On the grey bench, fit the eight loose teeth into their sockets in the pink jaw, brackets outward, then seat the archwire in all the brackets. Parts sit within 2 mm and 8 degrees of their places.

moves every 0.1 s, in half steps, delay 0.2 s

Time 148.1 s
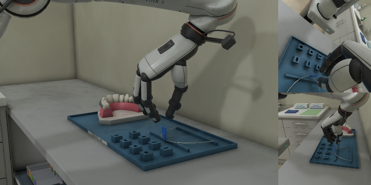C511 R513557464502596529401507486013t522549677i530584678m506584678r483585672l461588655e445486426

R499512498
R499520498501498502500
R497522499
R499524498
R499520498
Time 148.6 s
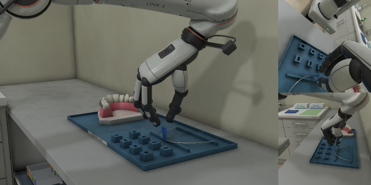C511 R513561464501596529401506485013t522549677i530584678m506584678r483585672l461588655e446487426

R497514497
R497508499
R499504498
hold
hold
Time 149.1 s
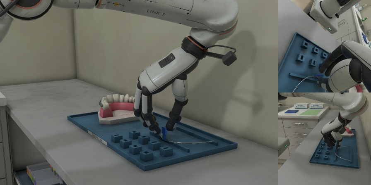C511 R513565464501596529401506485013t522549677i530584678m506584678r483585672l461588655e446488426

R497498499t500502500i500497500m500498500r500498500l500496500
Rt500505500i500495500m500495500r500495500l500494500
Ri500495500l500494500
Rt500505500i500495500m500495500r500495500l500494500
Rt500504500i500495500m500495500r500495500l500495500
Rt500504500i500495500m500495500r500495500
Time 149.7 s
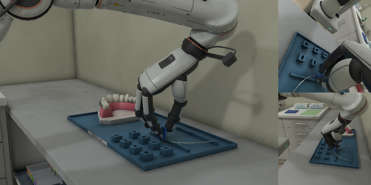C511 R513565464501596529401506485004t522554677i530579678m506580678r483580673l461581655e446488426

Rt500501499i500498499m500501500r500494500l501496500
Rt500505498i499497498m500501499
hold
R497496499i500496499m500499500r500498500
R497492499
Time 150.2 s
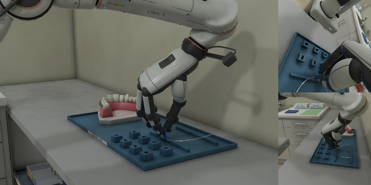C511 R513565464501596529401506485000t521556676i530577678m506577677r483572673l461575655e446488426

R500488500
R500484500t501504499
R497480499
R497474499
R499472498
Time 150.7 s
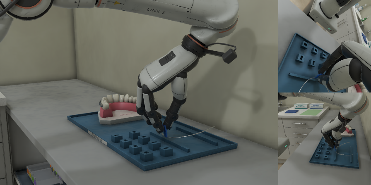C511 R513563464501596529401506485000t521557676i530577678m506576677r483571673l461575655e446487426

R497472499
R497474499
R498478501
R498488501
hold
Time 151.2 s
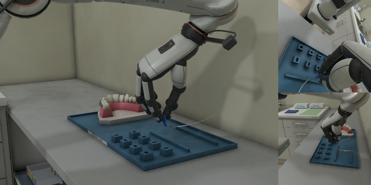C511 R513556464502596530401506485000t521557676i530577678m506576677r483571673l461575655e445486425

hold
R499486498504496498500
R498472496507490497500
R497458497518474492500
R497454497529458488500
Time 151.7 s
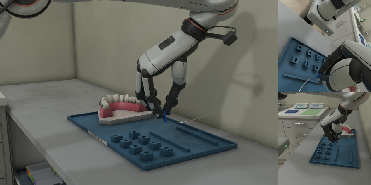C511 R513553464502595531402507483000t521557676i530577678m506576677r483571673l461575655e445486425

R497466499539444484500
R497486503544434481500
R496496510547428478500
R494496516548426475500
R492496523548430475500
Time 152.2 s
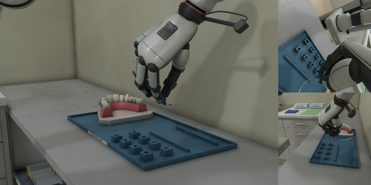C511 R512545466491580560422532446000t521557676i530577678m506576677r483571673l461575655e440481422

R491498530546430474500
R488498540545430472500
R486498549547432472500
R482500555544436471500
R478500561543436469500t502504499i499495498l500499500
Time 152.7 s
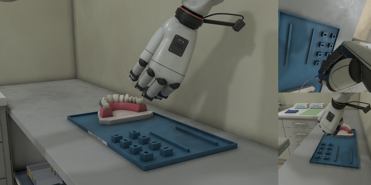C511 R509543474462556574474570434000t521557676i530577678m506576677r483571673l461575655e438478422

R476498571544436466500
R473498574542438467500
R471494580540440466500
R468488583539442464500
R464482585540444461500
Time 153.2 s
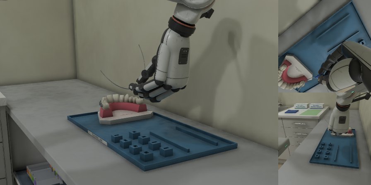C511 R501543493429542556534591476000t522556676i530576678m506576677r483571673l461574655e435477427

R463478583538446462500
R462480585538446460500
R462484585536448457500
R462490579536450457500
R462494575535452455500
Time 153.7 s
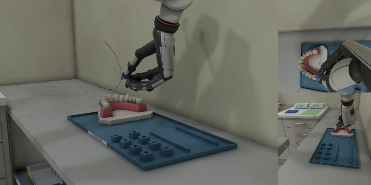C511 R492540515421554528561571535000t522556676i530576678m506576677r483571673l461574655e430476433

R463502568533456454500
R464504563530456453500
R465506556527458452500
R466508549527458450500
R470508541526462448500
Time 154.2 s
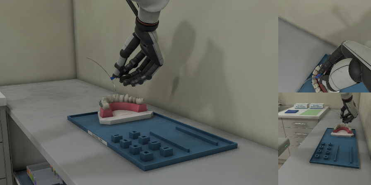C511 R484542531438577514557532576000t522556676i530576678m506576677r483571673l461574655e424473435

R471510534523464447500
R474508526519466447500
R476504521516466445500
R479500513514468446500
R482498508512472447500
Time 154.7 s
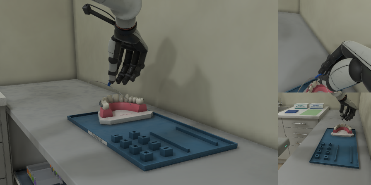C511 R479546543481597515525490596000t522556676i530576678m506576677r483571673l461574655e411466433

R486498504508478458500
R489500500504484468500
R493506499502490480500
R497512497501496491500
R499516498501498497500
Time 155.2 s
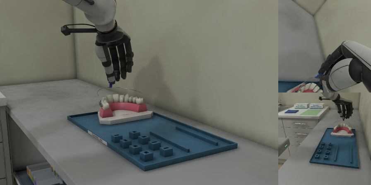C511 R477547546517596522496478598000t522556676i530576678m506576677r483571673l461574655e403462429

R499514498
R499508498501500502500
hold
hold
hold
